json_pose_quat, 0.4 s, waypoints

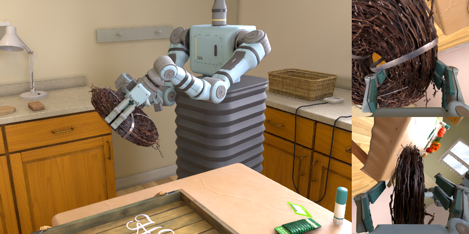R 517 32 194, 43 84 -33, -44 51 74, 110. L 632 95 220, 50 -50 -70, 75 65 7, 91. Camera 1255 1063 567, -65 -71 -29, -73 68 -2
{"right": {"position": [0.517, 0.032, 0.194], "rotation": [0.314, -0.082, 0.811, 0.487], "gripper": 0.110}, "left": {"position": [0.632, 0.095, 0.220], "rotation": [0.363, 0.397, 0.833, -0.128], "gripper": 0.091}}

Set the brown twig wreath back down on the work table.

{"right": {"position": [0.508, 0.016, 0.200], "rotation": [0.316, -0.082, 0.809, 0.489]}, "left": {"position": [0.632, 0.095, 0.221], "rotation": [0.362, 0.397, 0.833, -0.130], "gripper": 0.082}}
